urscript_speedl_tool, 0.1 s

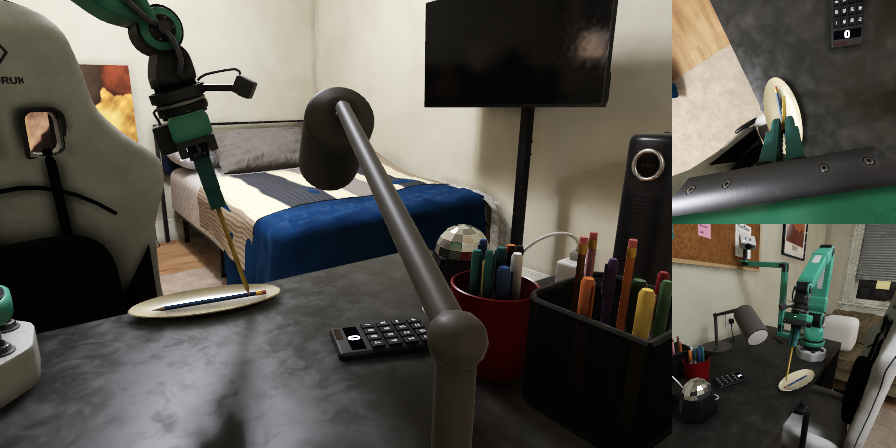R -169 125 629, 21 97 15, 34 7 -94, 6. Camera 300, 0 25 97, 100 2 0

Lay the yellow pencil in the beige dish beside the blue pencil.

speedl(in_tool([-0.022, 0.003, 0.006, 0.00, 0.00, 0.00]), a=5)
rq_move(240)
